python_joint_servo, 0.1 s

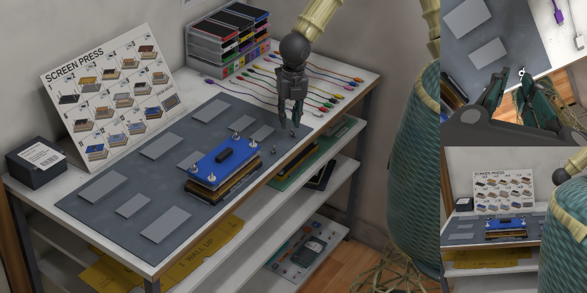R joints 150 28 30 134 -57 -46 122, 518 -142 76, 0 0 -100, -85 -52 0, 26. Torso joints 491. Base. Camera 81 1346 1107, 33 -74 -59, -91 -40 0
arm.servo_j([2.620, 0.487, 0.521, 2.338, -0.996, -0.795, 2.136])
arm.gripper.move(0.026)
torso.move(0.491)
base.move(0.000, 0.000, 0.000)

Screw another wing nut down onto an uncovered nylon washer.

arm.servo_j([2.619, 0.517, 0.494, 2.368, -1.042, -0.788, 2.073])
